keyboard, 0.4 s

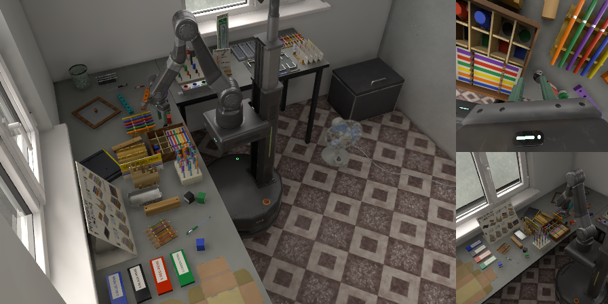R -371 1414 1600, 0 100 -1, -73 1 69, 33. Base. Camera 1514, -1 72 69, 100 2 0

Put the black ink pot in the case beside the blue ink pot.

> d4 f20 w25 q4
